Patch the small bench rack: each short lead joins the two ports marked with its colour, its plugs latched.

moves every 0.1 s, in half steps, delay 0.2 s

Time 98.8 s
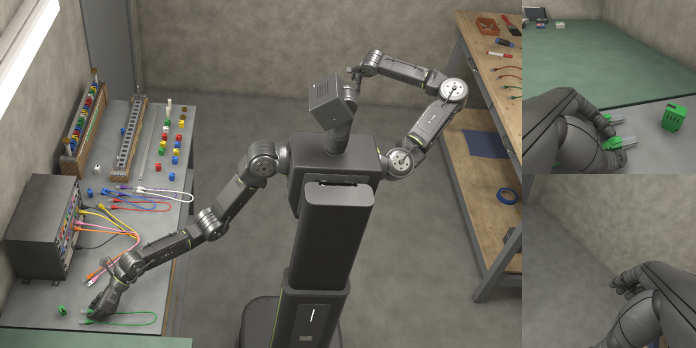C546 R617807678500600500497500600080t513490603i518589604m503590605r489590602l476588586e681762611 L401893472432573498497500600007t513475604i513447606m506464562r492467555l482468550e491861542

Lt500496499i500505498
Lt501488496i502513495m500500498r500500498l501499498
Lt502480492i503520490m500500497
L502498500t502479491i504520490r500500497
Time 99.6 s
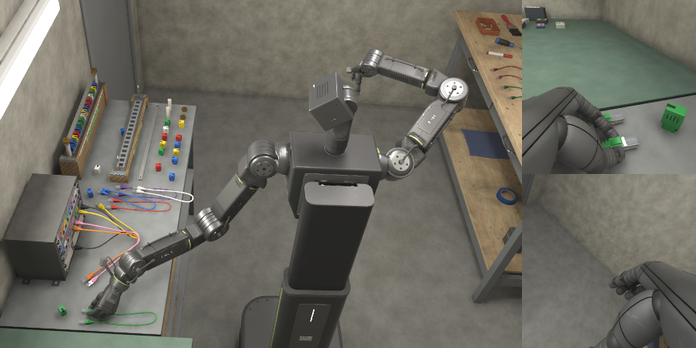C546 R617807678500600500497500600080t513490603i518589604m503590605r489590602l476588586e681762611 L401892473432573498497500600002t512472604i514452605m506463559r492467553l482467548e491861542

L541448556500498500500
L550440573t504478491m500500497r500500498l500499498
L559434587500498498500
L565428595
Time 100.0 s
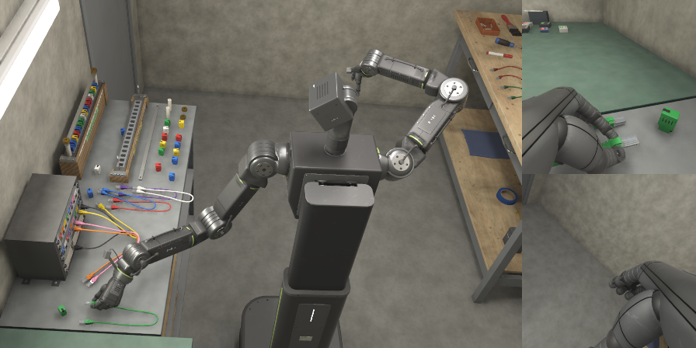C546 R617807678500600500497500600080t513490603i518589604m503590605r489590602l476588586e681762611 L404887476432573498497500600002t512472604i513452605m506463556r492467551l482467545e494863547

L567426601m500499499r499499499l500499499
L567426601502498498500e544510578
L558428605e534502580
L542434608502500496500e515486599
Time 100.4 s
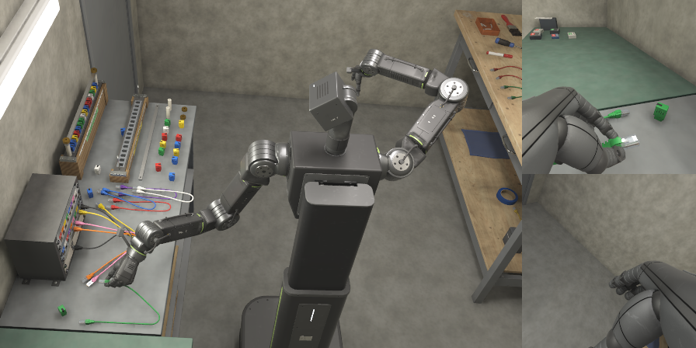C546 R617807678500600500497500600080t513490603i518589604m503590605r489590602l476588586e681762611 L414875492433574497495500600002t512472604i513452605m506463554r492467549l482466544e500867560

L508450610m500500499r500499499e493474602
L472464610500500498500e481468591
L435480606e470466570
L413492601e461464550
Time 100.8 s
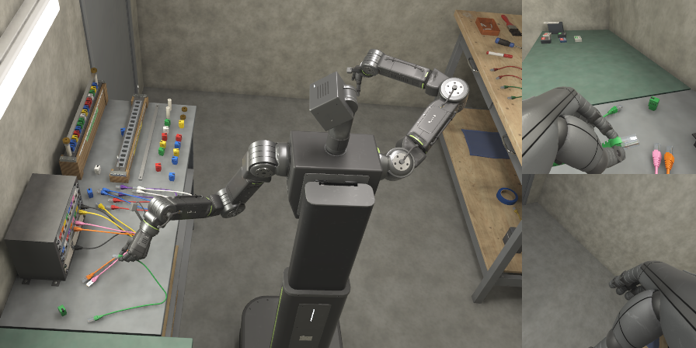C546 R618807678500600500497500600080t513490603i518589604m503590605r489590602l476588586e681762611 L421865509434575497495500600002t512472604i513452605m506462553r491466548l482465543e504866574

L401498595e454464538
L397502594e452462531
L399502591e449462523
L405506589
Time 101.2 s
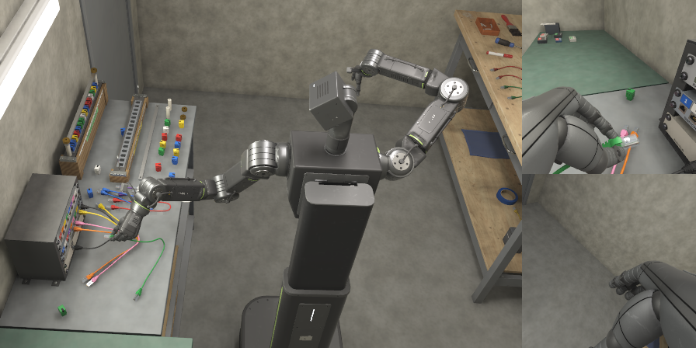C546 R617807678500600500497500600080t513490603i518589604m503590605r489590602l476588586e681762611 L409863526434575496495500600002t513472604i513452605m506462552r491465548l482465543e498860584

L414514581
L427526568
L445532551
L462532534
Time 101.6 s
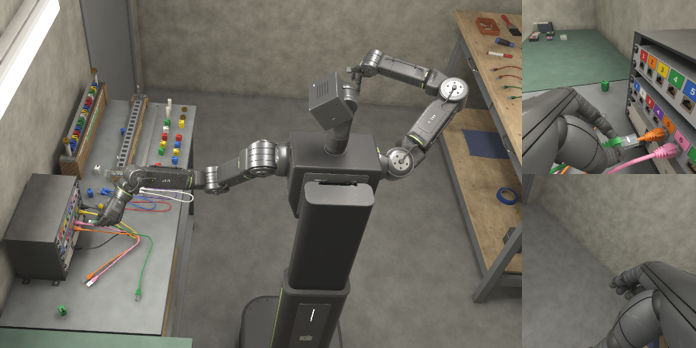C546 R617807678500600500497500600080t513490603i518589604m503590605r489590602l476588586e681762611 L394864540435575496494500600002t513472604i513452605m506462552r491465548l482465543e490854587

L479524519
hold
hold
hold
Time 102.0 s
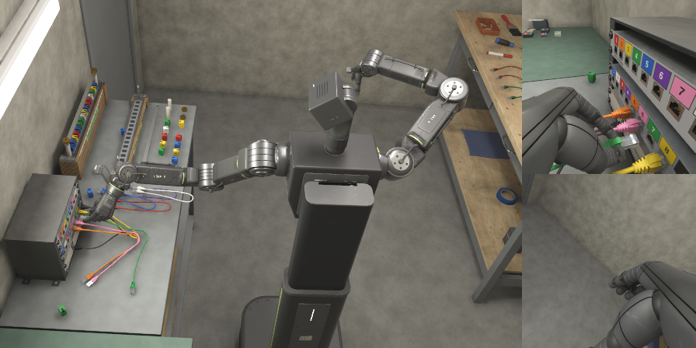C546 R617807678500600500497500600080t513490603i518589604m503590605r489590602l476588586e681762611 L386869547434575496495500600002t513472604i513452605m506462552r491465548l482465543e486852587

hold
hold
hold
hold
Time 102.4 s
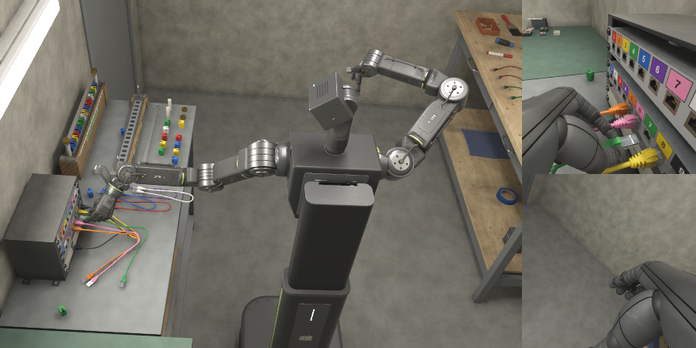C546 R617807678500600500497500600080t513490603i518589604m503590605r489590602l476588586e681762611 L385870548434575496495500600002t513472604i513452605m506462552r491465548l482465543e486852587

hold
hold
L496498498500498500500t504479492i503518492r500499499
L492498496500496500500t504482493i503516494
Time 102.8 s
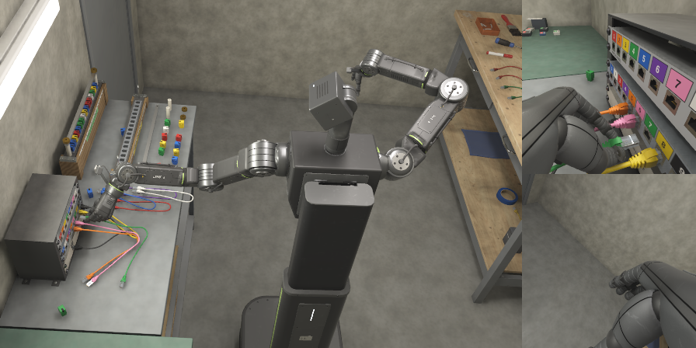C546 R617807678500600500497500600080t513490603i518589604m503590605r489590602l476588586e681762611 L385870548434575496495500600002t513472604i513452605m506462552r491465548l482465543e486852587

L488498497t504483494i502515494
L490498497t504485494i500515494
L492498498t503486495i499514494
L498498498t503487496i500513495
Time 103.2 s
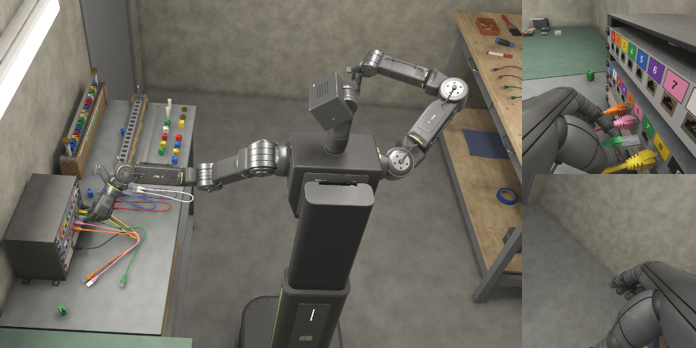C546 R617807678500600500497500600080t513490603i518589604m503590605r489590602l476588586e681762611 L385870547434575496494500600002t513471604i517451606m506462552r492464547l482465543e485851586

hold
Lt502487496i502512496
hold
hold
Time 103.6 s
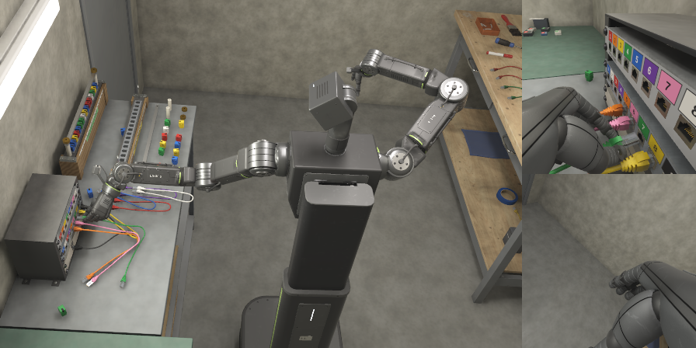C546 R617807678500600500497500600080t513490603i518589604m503590605r489590602l476588586e681762611 L383870547434575495493500600003t515472604i514451605m506462552r492464547l482465543e484851586

Lt501488496
hold
Lt500489496
hold
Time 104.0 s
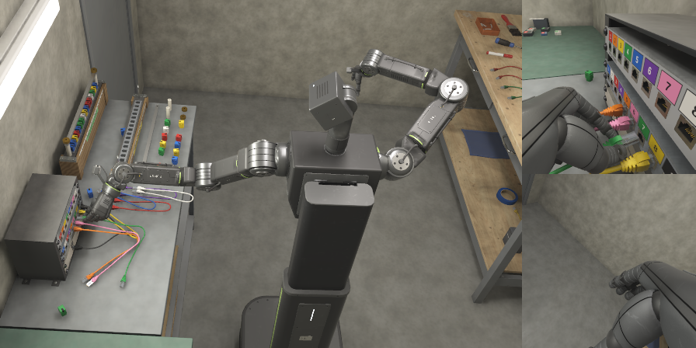C546 R617807678500600500497500600080t513490603i518589604m503590605r489590602l476588586e681762611 L383870547434575495493500600002t515471604i513450606m506462552r492464547l482465543e484851586

hold
L504498498492506498500
L506498500484510499500
L508498500478514499500
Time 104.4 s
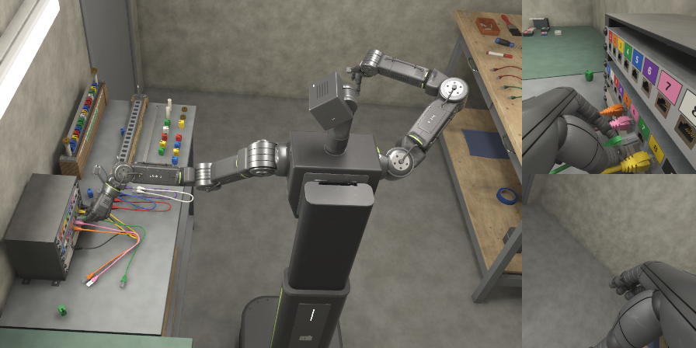C546 R617807678500600500497500600080t513490603i518589604m503590605r489590602l476588586e681762611 L383870547434575495493500600003t514472604i513451606m506462552r492464547l482465543e484851586

L508500500476516499500
L504498498482512499500
L500500498
L498498498
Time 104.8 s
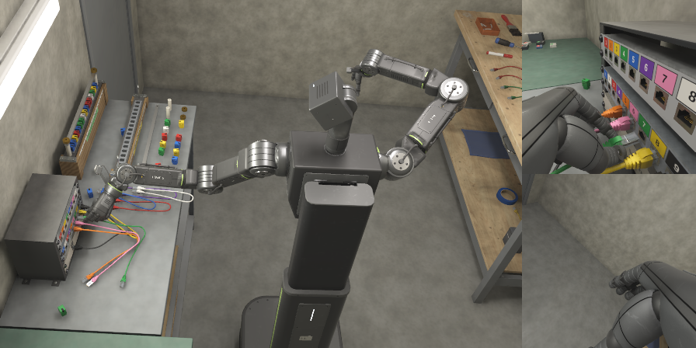C546 R617807678500600500497500600080t513490603i518589604m503590605r489590602l476588586e681762611 L384870547435575492499510599003t514472604i513451606m506462552r492464547l482465543e487853585

hold
hold
hold
Lt499489496
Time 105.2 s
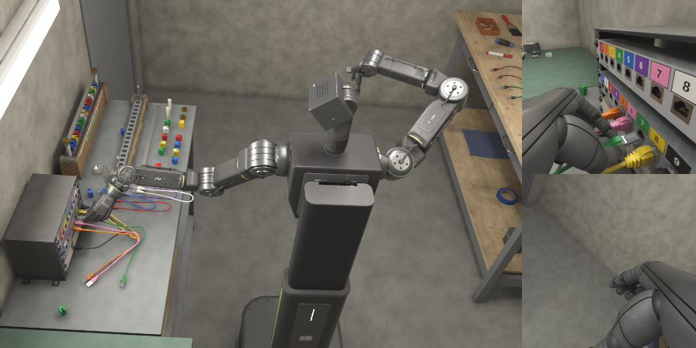C546 R617807678500600500497500600080t513490603i518589604m503590605r489590602l476588586e681762611 L384870547435575490503515599003t514472604i513451606m506462552r492464547l482465543e487854584

hold
hold
L500498498502498500500
L498498498
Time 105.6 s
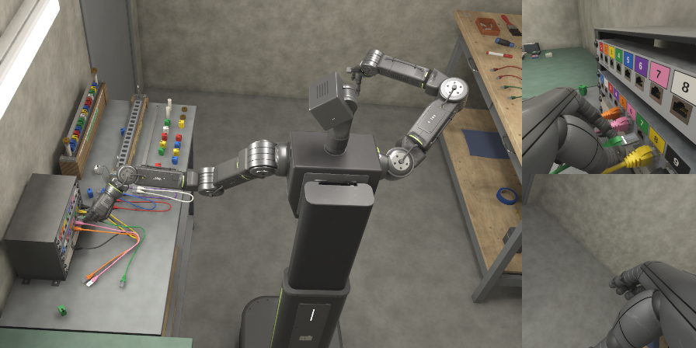C546 R617807678500600500497500600080t513490603i518589604m503590605r489590602l476588586e681762611 L384870547435575490503515599003t513472604i513451606m506462552r492464547l482465543e487854583

L496498498
L496498498502498500500
L494498498
L492498498t501492498i502509497
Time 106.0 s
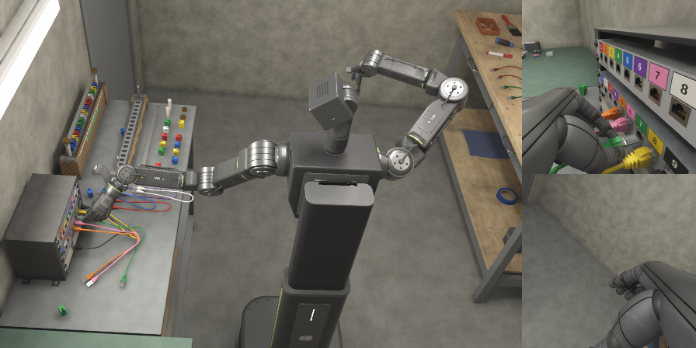C546 R617807678500600500497500600080t513490603i518589604m503590605r489590602l476588586e681762611 L383870547435575490502514599003t513472604i513451606m506462552r492464547l482465543e486854584

L490498499t501496499i501506498m500500501r500500501
L490498499500502500500m500500502r500500502l500501501
L492498498t502495499i501508498
L492498498t503494499i501510497
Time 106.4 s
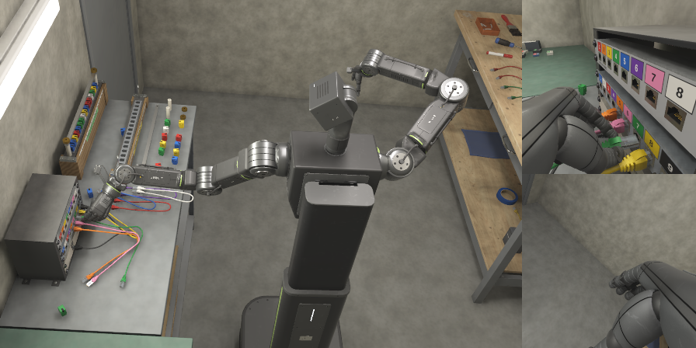C546 R617807678500600500497500600080t513490603i518589604m503590605r489590602l476588586e681762611 L382870547435575490501514599003t512471604i514450606m506462552r492464547l482465543e485853583

Lt504492498i502511496r500500499
L500500498t504490497i502513495m500500499l500499499
hold
L500502500
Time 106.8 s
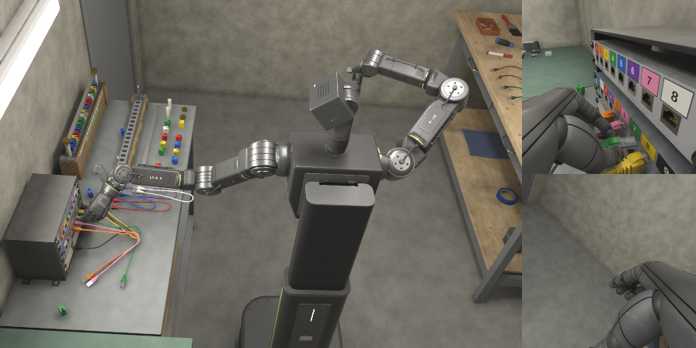C546 R618808678500600500497500600080t513490603i518589604m503590605r489590602l476588586e681762611 L381870547435575491502514599003t511471604i513450606m506462554r492464549l482466544e484852583

hold
hold
hold
L506500500t504489497r500499499
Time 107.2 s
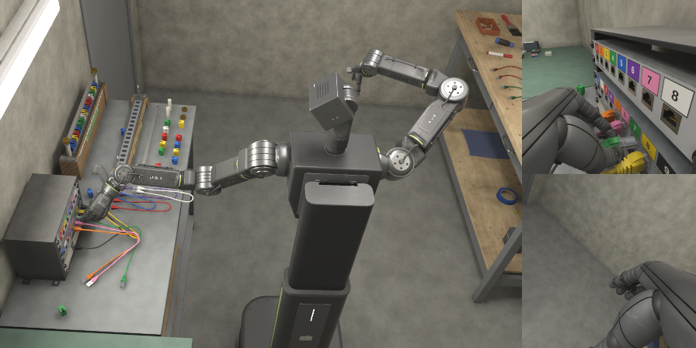C546 R617807678500600500497500600080t513490603i518589604m503590605r489590602l476588586e681762611 L381870547435575491502514599002t511471604i513450605m506462553r492464548l481465543e485852583

L512500499502498500500
L514502499506492502500
L512500499512482503500
L508500500516476503500
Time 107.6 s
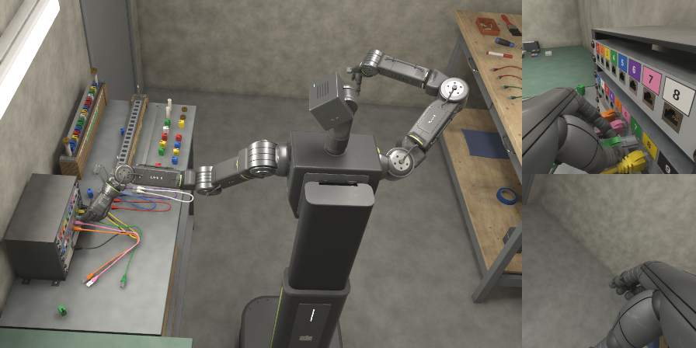C546 R617807678500600500497500600080t513490603i518589604m503590605r489590602l476588586e681762611 L382870547435575491502513599002t513471604i513450605m506462553r492464547l481465543e485853583

L504498500518474503500
L500500500514480501500t500489496
L496498498
hold
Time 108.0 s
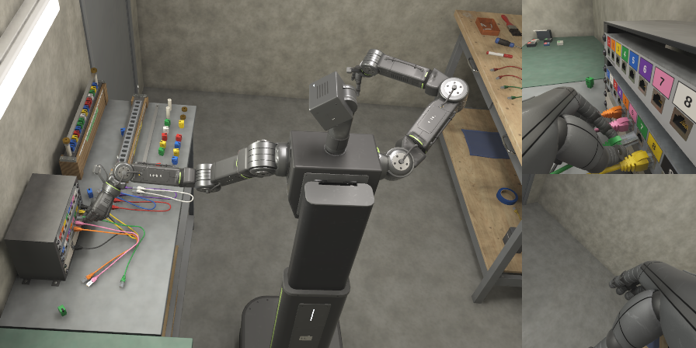C546 R617807678500600500497500600080t513490603i518589604m503590605r489590602l476588586e681762611 L383870547435575490491506599002t515471604i513450605m506462553r492463547l481465543e484851585

hold
hold
hold
L506500500
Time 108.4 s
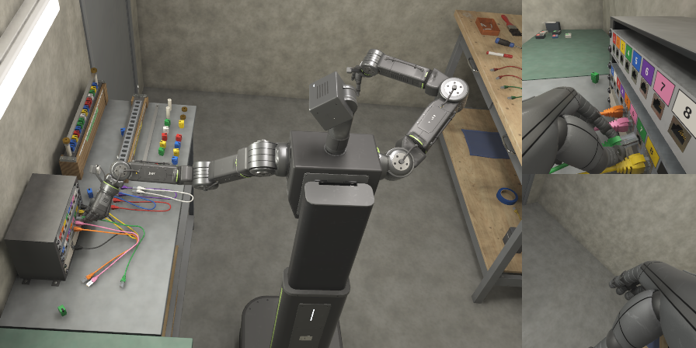C546 R617807678500600500497500600080t513490603i518589604m503590605r489590602l476588586e681762611 L382870547435575489486503599002t514471604i513450605m506462553r492463547l481465543e482849586

L508500500
L510500499496506500500
L508500498492514500500
L506500498488520499500
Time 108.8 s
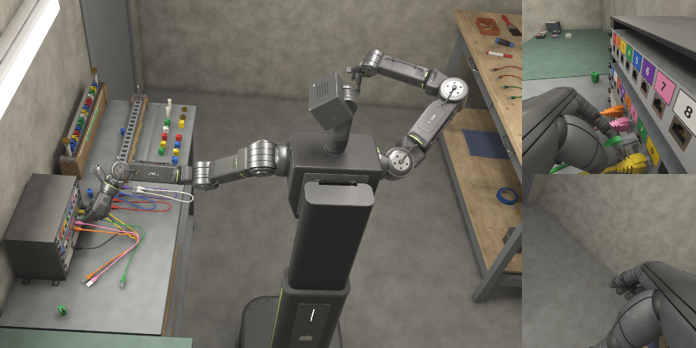C546 R617807678500600500497500600080t513490603i518589604m503590605r489590602l476588586e681762611 L383870547435575489486503599002t514471604i513450605m506462553r492463547l481465543e482849586

L504500498488520499500t499489497i502513496
L500500498490514499500
L496500498
L496498498498504500500t499491497i502512496
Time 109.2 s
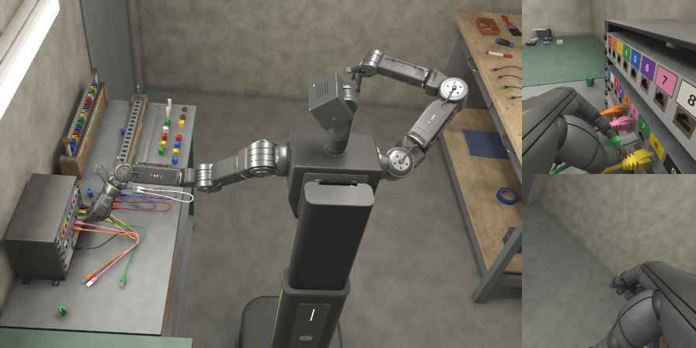C546 R617807678500600500497500600080t513490603i518589604m503590605r489590602l476588586e681762611 L383870547435575491494508600002t514471604i513450606m506462553r492463547l481465543e485852585

Lt500495498i502508497
Lm500500501r500501501l501500501
Lt501494498i501509497
Lt502493498i501510497
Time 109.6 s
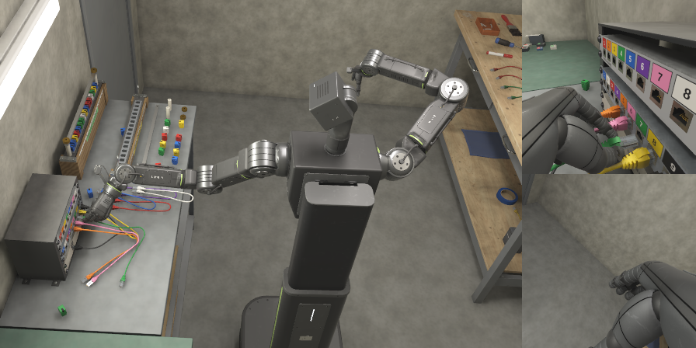C546 R617807678500600500497500600080t513490603i518589604m503590605r489590602l476588586e681762611 L383870547435575491498510599002t512471604i513450606m506463553r492463547l481465543e485852584

Lt502491497i501511496
Lt503490497i502512496m500500499l500500499
Lt503489497i502514495r500499499
L502500498504494502500
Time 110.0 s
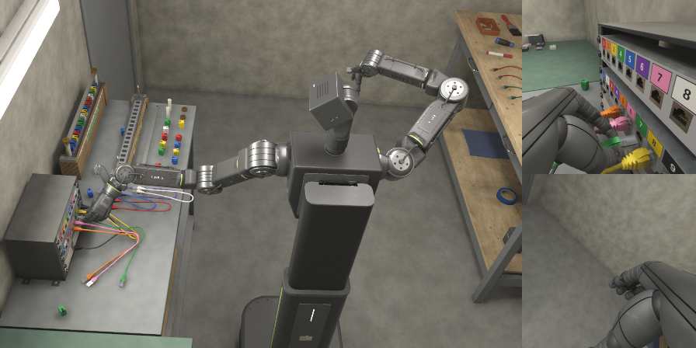C546 R617807678500600500497500600080t513490603i518589604m503590605r489590602l476588586e681762611 L383870547435575491498510599002t512471604i513450606m506463554r492464548l482465544e485853584

L504500500508486502500
L504498500510482501500i502513495
L504498500512480501500
L500498500
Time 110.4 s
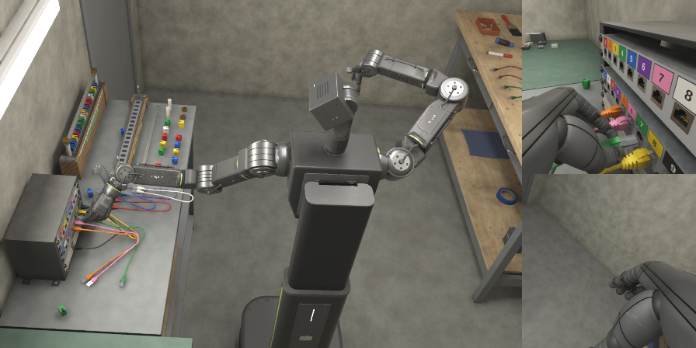C546 R617807678500600500497500600080t513490603i518589604m503590605r489590602l476588586e681762611 L383871547434575491496508600002t512471604i513450606m506463553r492464547l482465543e485852585

L496498498
L496498498502496500500
hold
hold
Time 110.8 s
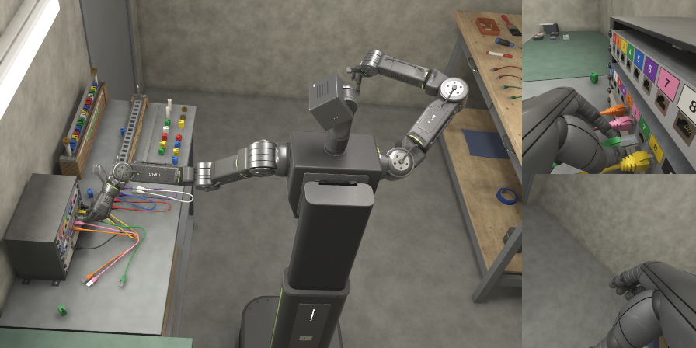C546 R617807678500600500497500600080t513490603i518589604m503590605r489590602l476588586e681762611 L383870547435575489488504599002t512471604i513450606m506463553r492464547l482465543e483850586

hold
hold
hold
L500500500500502500500
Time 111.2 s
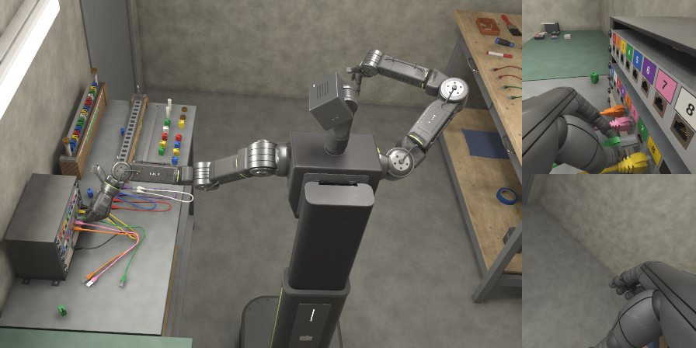C546 R617807678500600500497500600080t513490603i518589604m503590605r489590602l476588586e681762611 L383870547435575489487503599002t512471604i513450606m506463553r492464547l482465543e483849586

L498498500500504500500
L496498500
L494498498
L494500498
L492500498
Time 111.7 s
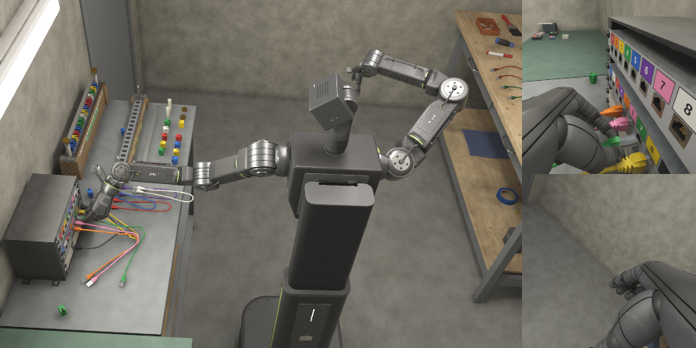C546 R617807678500600500497500600080t513490603i518589604m503590605r489590602l476588586e681762611 L382870547435575490488503599002t512471604i513450606m506463553r492464547l482465543e483850586

L490500501
L488498501500502500500
L488498501
Lt504491497
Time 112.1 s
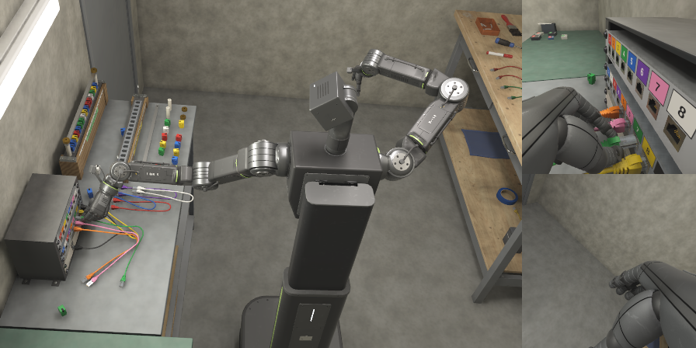C546 R618807678500600500497500600080t513490603i518589604m503590605r489590602l476588586e681762611 L381870547435575490489503599002t511470604i513450606m506463553r492464547l482465543e482849585

L494500500498500500500
hold
hold
hold
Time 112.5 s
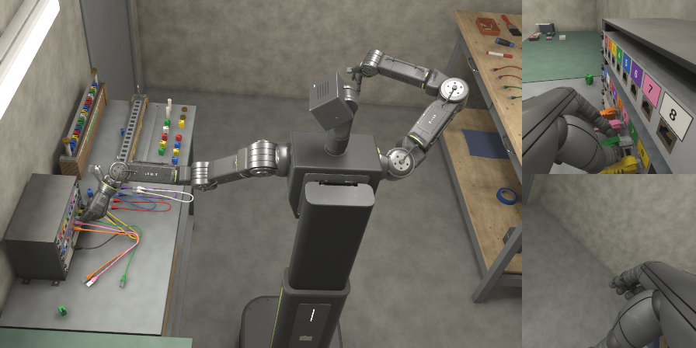C546 R618807678500600500497500600080t513490603i518589604m503590605r489590602l476588586e681762611 L380870547435575490489504599001t511470604i513449606m506463553r492464547l482465543e481848585

hold
hold
hold
L496500500t506485494i504520492
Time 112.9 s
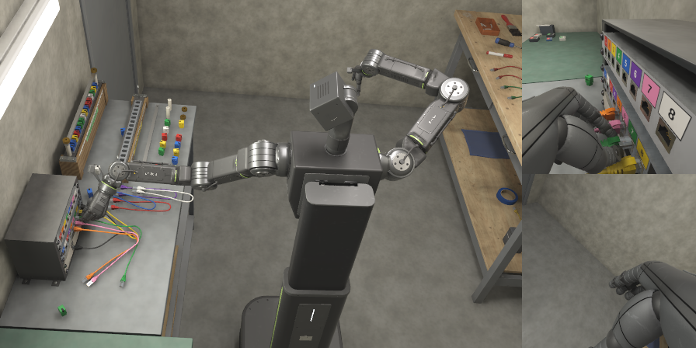C546 R618807678500600500497500600080t513490603i518589604m503590605r489590602l476588586e681762611 L380870547435575490489504599001t511470604i513449606m506463553r492464547l482465543e481848584

L492500500t506482493i504523490
L490500501t506481492i505524489
L488500501
L486502499i504523490
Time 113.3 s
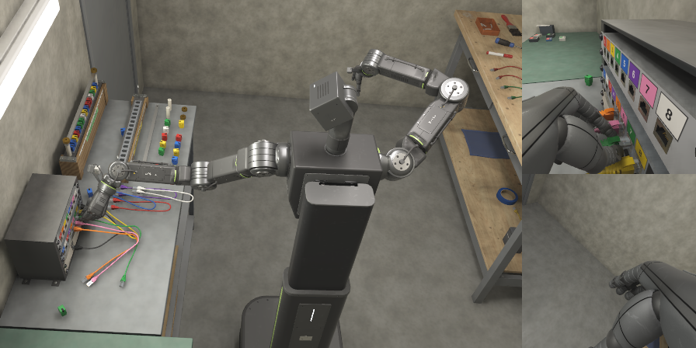C546 R618807678500600500497500600080t513490603i518589604m503590605r489590602l476588586e681762611 L379869547435575490489504599001t512469604i513450606m506463553r492464547l482465543e480848584

L482502499
L482502499
hold
L488504499t508483493
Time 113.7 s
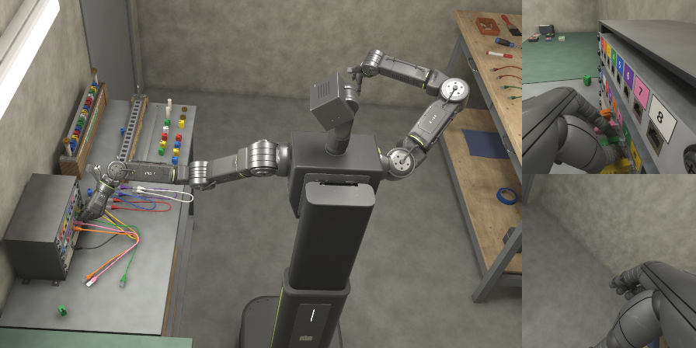C546 R618808678500600500497500600080t513490603i518589604m503590605r489590602l476588586e681762611 L378869548435575490489504599000t510469603i513449606m506463553r492464547l482465543e479847584

L494504498
L500504498
L502504500
L502504500
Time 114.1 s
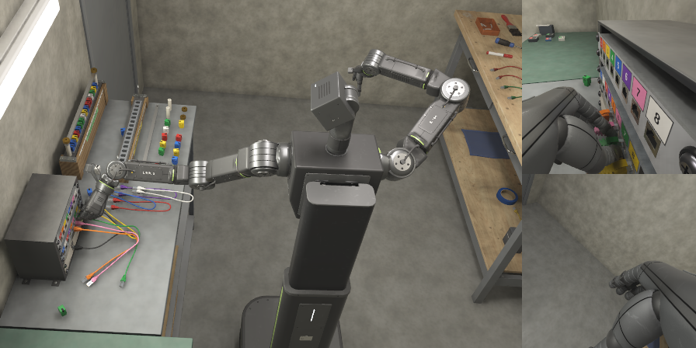C546 R618808678500600500497500600080t513490603i518589604m503590605r489590602l476588586e681762611 L378869548435575490489504599000t510468603i513449606m506463553r492464547l482465543e478847583

hold
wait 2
Lt508478490i506528486
L496504498500500498500t508477489i506529485
L494504498
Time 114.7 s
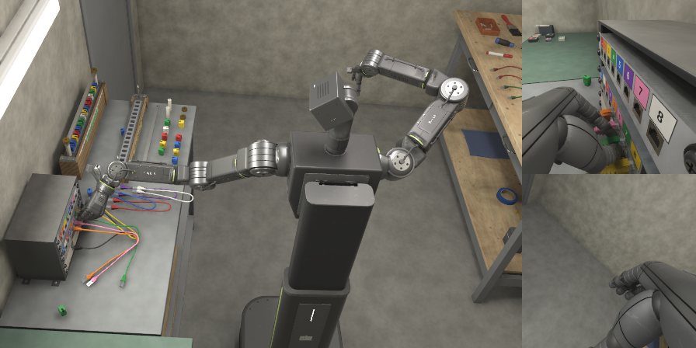C546 R617807678500600500497500600080t513490603i518589604m503590605r489590602l476588586e681762611 L378869548435575490489504599000t511469603i513449606m506463553r492464547l482465543e479847584

L488504499t508476488
L484504499
L484504499
hold
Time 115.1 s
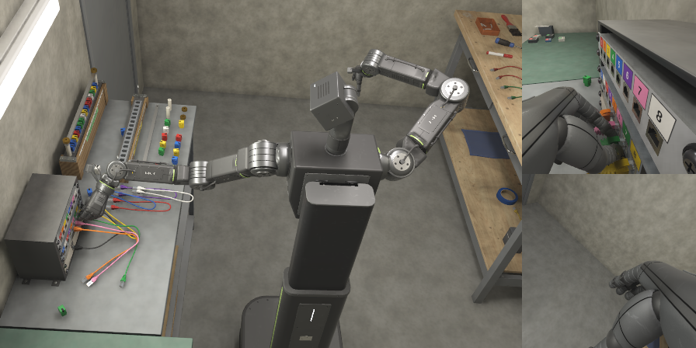C546 R618808678500600500497500600080t513490603i518589604m503590605r489590602l476588586e681762611 L378869548435575490490504599000t511469603i513449606m506463553r492464547l482465543e479847584

L490504499t510477489i507530484
L494504498
L500504498
L500504498
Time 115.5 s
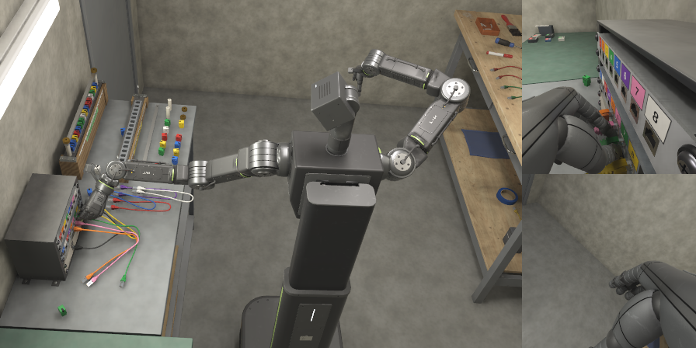C546 R618808678500600500497500600080t513490603i518589604m503590605r489590602l476588586e681762611 L378869548435576490490504599000t511468603i513449606m506463553r492464547l482465543e478846583

L500504498
hold
hold
L504496500t508478490i506527487
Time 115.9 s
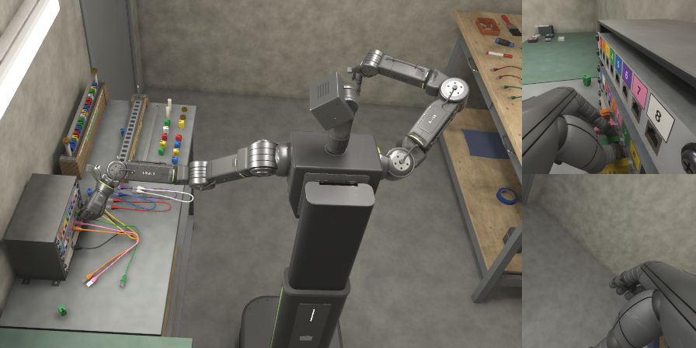C546 R618807678500600500497500600080t513490603i518589604m503590605r489590602l476588586e681762611 L378869548435575490490504599000t512469603i513450606m506463553r492464547l482465543e479847584

L510488499t504490497i502513496
L522478499t499500500i500499500
L534466494500496500500t500501500
L547464474502490502500t500501500i500498500
L555468449502482504500t500501499i500498499
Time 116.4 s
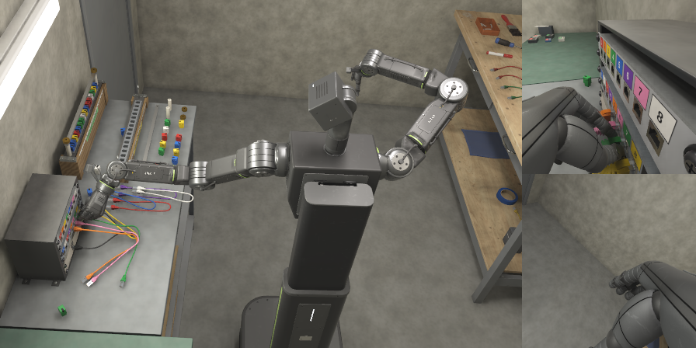C546 R617807678500600500497500600080t513490603i518589604m503590605r489590602l476588586e681762611 L379869547435576490490504599001t513470604i513449606m506463553r492464547l482465543e480848584

L556484419502472506500t500506500i500495500m500501503r500500502l500501501
L557500399502466508500m500501506r500502505l500502504
L556524391502462508500r500501503l500501503
L558548391502462508500i499500500m499500502r500502505
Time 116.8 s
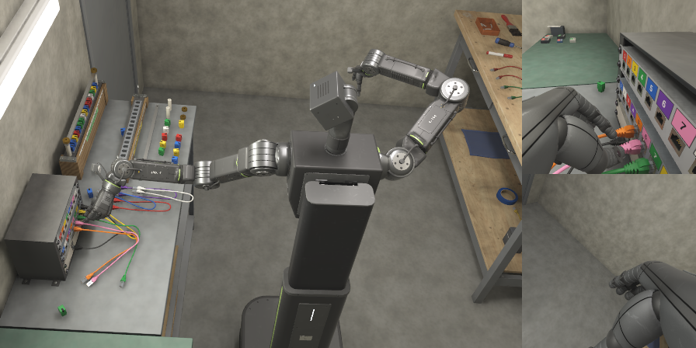C546 R618808678500600500497500600080t513490603i518589604m503590605r489590602l476588586e681762611 L387864542435575486482503598005t512472604i513447605m506463553r492464547l482465543e483849586

L559568395502464506500m499500502r500501504l501501503
L559580401502466506500
L553582409502468506500m500500502
L548578419502472506500m500500502r500500501l500500502
